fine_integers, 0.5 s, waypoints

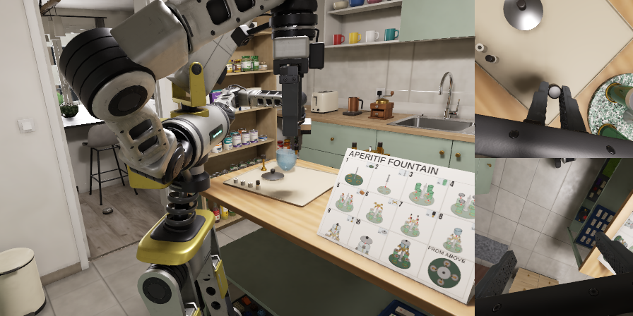R 330 -289 462, 0 0 -100, 0 100 0, 110. L 294 495 210, -2 34 -94, 100 4 -1, 17. Base. Camera 362 -798 555, -23 93 -29, 97 23 -5
32987,-28933,46239,3,31408,-3,11000,29398,49533,20984,-19812,-20692,-3452,1674,0,0,0

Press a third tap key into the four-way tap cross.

33007,-28932,46233,11,31416,2,11000,47947,44706,24947,-23839,-16695,-4182,1429,2,-5,-3
